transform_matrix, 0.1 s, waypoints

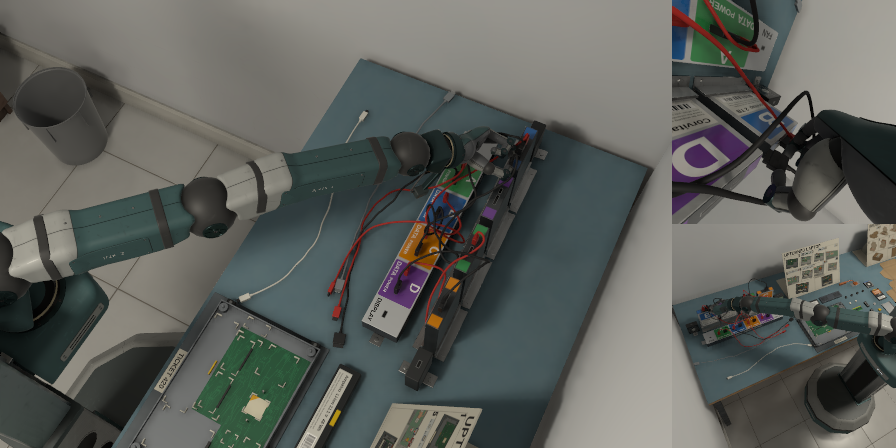R 720 -610 173, 15 -92 -36, 95 24 -21, 9, tips 18 30 107, 18 63 108, 6 44 68. Base. Camera -45 -765 1431, 35 28 -89, 50 -87 -7
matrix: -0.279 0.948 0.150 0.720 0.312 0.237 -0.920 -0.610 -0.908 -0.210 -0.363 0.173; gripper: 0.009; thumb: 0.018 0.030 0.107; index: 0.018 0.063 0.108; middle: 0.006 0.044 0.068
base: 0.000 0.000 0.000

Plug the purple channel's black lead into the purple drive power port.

matrix: -0.272 0.952 0.139 0.720 0.320 0.226 -0.920 -0.610 -0.907 -0.206 -0.366 0.173; gripper: 0.000; thumb: 0.018 0.033 0.105; index: 0.018 0.060 0.107; middle: 0.006 0.044 0.067
base: -0.001 0.000 0.000
